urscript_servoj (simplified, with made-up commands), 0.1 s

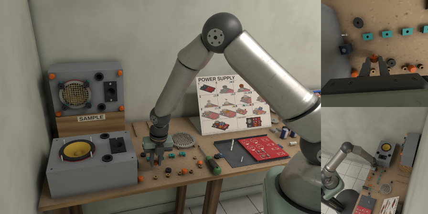R joints 8 46 -7 109 9 21 37, 525 -124 39, 7 -5 -100, -85 -52 -3, 20. Torso joints 566. Base. Camera 295 597 670, 26 -85 -45, -95 -31 4
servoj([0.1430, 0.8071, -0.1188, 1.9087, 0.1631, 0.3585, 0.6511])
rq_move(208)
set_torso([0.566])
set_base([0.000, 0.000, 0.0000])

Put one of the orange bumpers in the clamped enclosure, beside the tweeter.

servoj([0.3069, 0.7666, 0.0090, 1.8869, 0.2383, 0.4342, 0.5846])
rq_move(254)
